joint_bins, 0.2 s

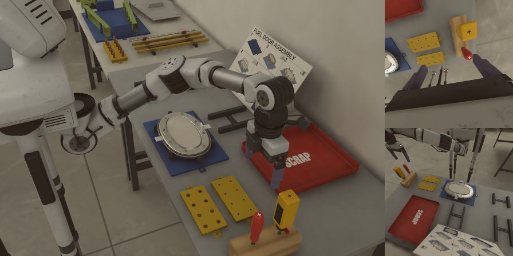R joints 9 120 86 67 63 105 -79, 629 -417 1134, 0 0 -100, -2 -100 0, 110. Torso joints 586. Base. Camera 191 -951 1788, 33 71 -62, 91 -41 1

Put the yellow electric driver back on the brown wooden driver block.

123 129 125 134 126 128 126 254 128 128 128 128
